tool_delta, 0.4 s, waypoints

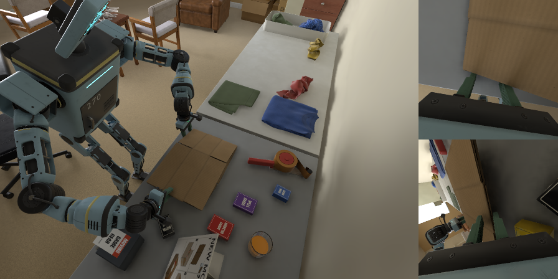R -148 836 375, 37 59 71, -25 80 -54, 23. L -99 890 762, 8 100 -4, -44 0 -90, 51. Base. Camera 905, 2 78 63, 100 -3 0

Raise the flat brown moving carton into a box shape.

R501466494502500500499 L494509498499505501497 B500500500
